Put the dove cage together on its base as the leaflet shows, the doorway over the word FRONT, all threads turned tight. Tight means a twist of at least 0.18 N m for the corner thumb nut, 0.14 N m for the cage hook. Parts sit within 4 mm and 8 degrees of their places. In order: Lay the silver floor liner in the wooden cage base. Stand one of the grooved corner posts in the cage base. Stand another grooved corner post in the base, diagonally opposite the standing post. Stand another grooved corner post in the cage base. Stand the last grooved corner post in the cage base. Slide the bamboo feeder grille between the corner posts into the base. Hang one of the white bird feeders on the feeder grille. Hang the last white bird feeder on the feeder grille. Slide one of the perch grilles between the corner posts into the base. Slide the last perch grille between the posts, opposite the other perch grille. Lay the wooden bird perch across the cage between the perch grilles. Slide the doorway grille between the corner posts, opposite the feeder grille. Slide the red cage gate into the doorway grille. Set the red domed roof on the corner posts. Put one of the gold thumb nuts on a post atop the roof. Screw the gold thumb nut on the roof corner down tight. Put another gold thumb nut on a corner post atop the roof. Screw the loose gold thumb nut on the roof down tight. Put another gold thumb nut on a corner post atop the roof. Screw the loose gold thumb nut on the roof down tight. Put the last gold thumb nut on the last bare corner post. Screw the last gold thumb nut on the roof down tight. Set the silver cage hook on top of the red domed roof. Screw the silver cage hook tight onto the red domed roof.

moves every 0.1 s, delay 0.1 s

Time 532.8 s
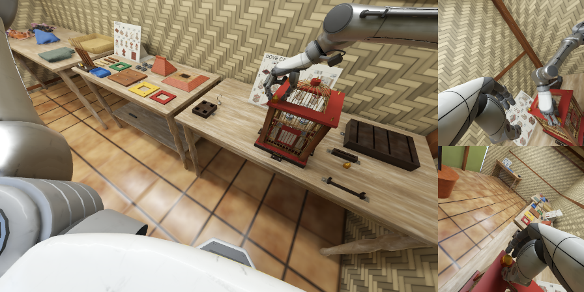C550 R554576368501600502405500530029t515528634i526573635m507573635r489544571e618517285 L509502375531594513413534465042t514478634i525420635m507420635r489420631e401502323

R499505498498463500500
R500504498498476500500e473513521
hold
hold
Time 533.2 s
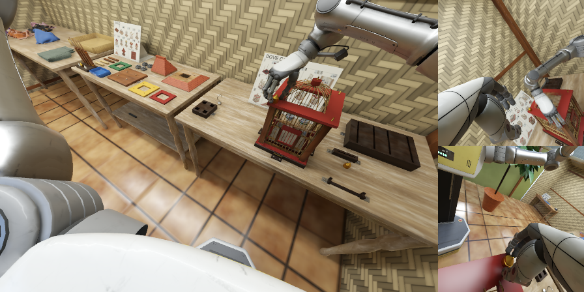C550 R554578368499600501403499477029t515528634i526573635m507573635r489544571e609527295 L509502375532594513413534465042t514478634i525420635m507420635r489420631e402502323

hold
R500499498500500499500
hold
Rt501503500i500498500m500498500
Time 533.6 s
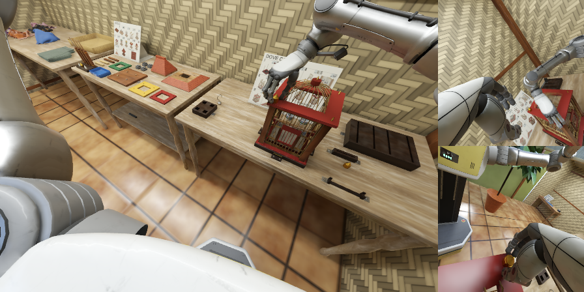C550 R554577368500600501403500476029t515528634i526573635m507573635r489544571e607527296 L509502375532594513413534465042t514478634i525420635m507420635r489420631e401502323

R501499499500501500500t501506500i500494500m500494500
R501499498500502500500t502509500i500491500m500491500
R501499498500504500500t501505500i499495500m500495500
R501499498500507500500t500499500i499494500m500501500
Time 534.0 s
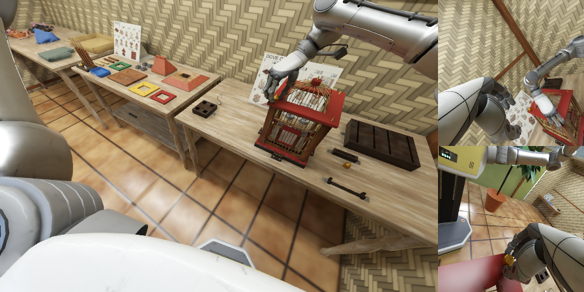C550 R554577368500600500403500478020t515532635i526568636m507569636r489544571e608526296 L509502375532594513413534465042t514478634i525420635m507420635r489420631e402502323

R501500498500513500500t501510497i499496499m500495498
R501500498500521500500t502522492i498491496m500489495r500500497
R501499499501534500500t503531488i498487494m499485493e522483479
R501499498501544500500t503532487i497485494m499484493r500500497
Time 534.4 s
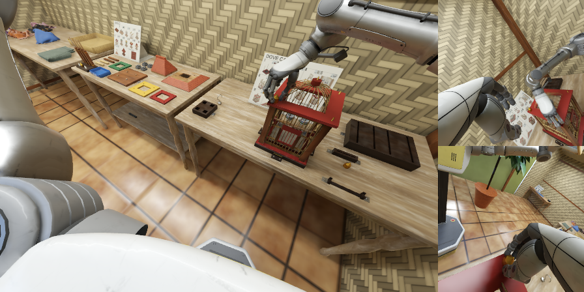C550 R554578368500600500400500498017t516534634i526566636m507568635r489544570e613525292 L509502375532594513413534465042t514478634i525420635m507420635r489420631e402502323

R501499498501547500500t503531487r500500497e514462472
R500499498501546501500t503530487r500500497
R500498498501542501500t503530487r500500497
R500498498501538500500t503530487r500501497e473447488
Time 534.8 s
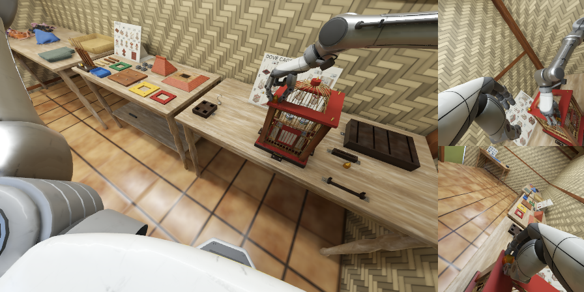C550 R554578368501600500421501561015t516535634i526566635m506567635r489544566e618508281 L509502375532594513413534465042t514478634i525420635m507420635r489420631e401502324

R500498498501534500500t503529488r500501497
R500499498501532500500t502529488r500501497e474471498
R500499498500535499500t502528489r500501498e489494504
R500499498500540499500t502528489r500501498
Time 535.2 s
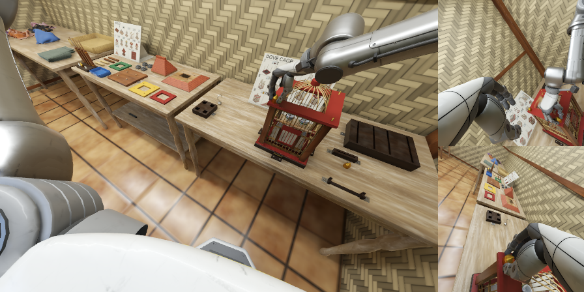C550 R554578368500600500462500593015t516535634i526566635m506567635r489545562e608490276 L509502375532594513413534465042t514478634i525420635m507420635r489420631e402502323

R500499498501544500500t502527489i497485495r500501499
R500499498501548500500t502527489m499485493e466492516
R500499499500549499500t502527490r500501500
R500498499500547499500t502526490i497486495e452493520
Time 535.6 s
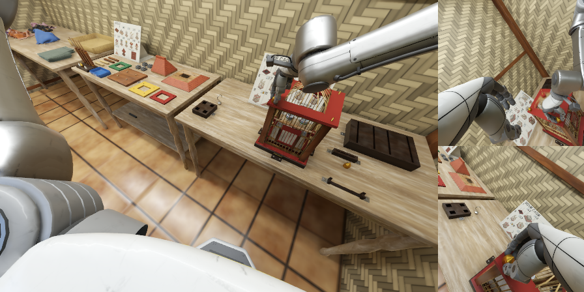C550 R553578368500600500526500597015t516535634i526566635m506567635r489546560e600488280 L509502375531594513413534465042t514478634i525420635m507420635r489420631e401502323

R500498499500541499500t501526490m501487494
R501499498499532499500t501526490
R501499497499517499500t501526490
Rt501526490i497487495m499486494
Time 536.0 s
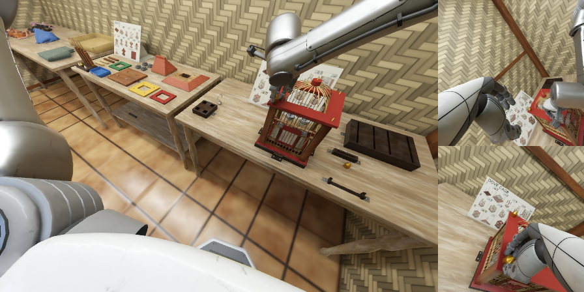C550 R554578368500600500576500566016t516535634i526566635m507568635r489547560e584486287 L509502375532594513413534465042t514478634i525420635m507420635r489420631e402502323

Rt501525490
Rt501525490
R501499498500500500500t501525491
Rt501525491
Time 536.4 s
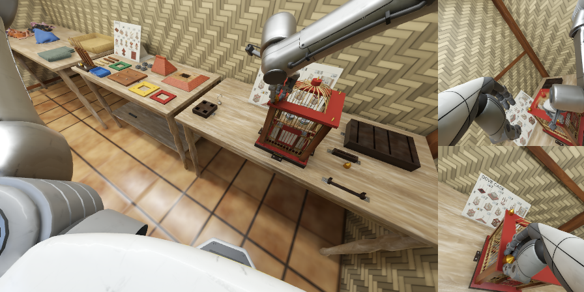C550 R553578368500600500578500563015t516535634i527566635m506568635r489547560e582486287 L509502375532594513413534465042t514478634i525420635m507420635r489420631e402502323

Rt501525491
Rt501525491
R501499498500500500500t501525490
Rt501526490
Rt501525490
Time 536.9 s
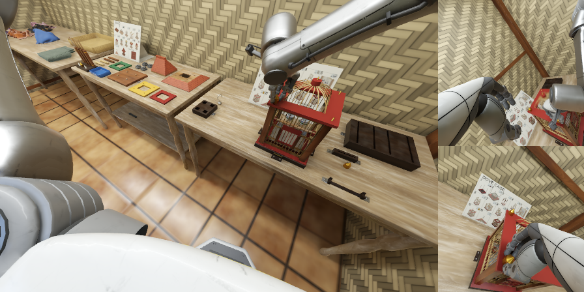C550 R553578368500600500577500564015t516535634i527565635m506568635r489547560e583486287 L509502375532594513413534465042t514478634i525420635m507420635r489420631e402502323

Rt501525490
Rt501522492i497489496m500488495
Rt500509497i499496498m500495498
Rt500499500i500501500m499500500
Rm500501500
hold
Rt500500499i499500500m500501500
Rt500498500i500502500m500502500
Rt499494500i499506500m500506500r500499502
Rt499493500i499508499r500498505
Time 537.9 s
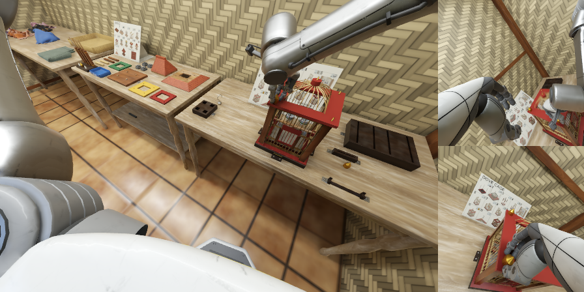C550 R553578368500600500577500563022t515532634i528569636m506571636r489547560e583486287 L509502375532594513413534465042t514478634i525420635m507420635r489420631e402502323

Rt499495500r500499506
Rt500498500i499502500r500499506
Rr500499505
Rr500498504
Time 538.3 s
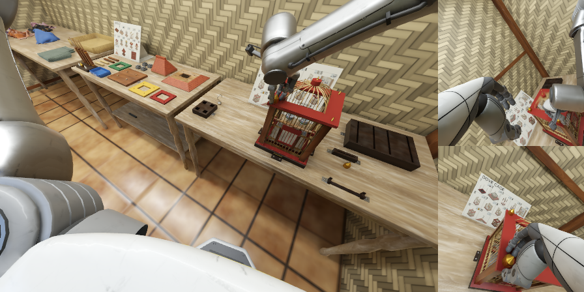C550 R553578368500600500578500563034t514526634i526576635m506576636r489545568e583486287 L509502375532594513413534465042t514478634i525420635m507420635r489420631e402502323

hold
hold
R501499498500501500500r500500501
R501499498500502500500
hold
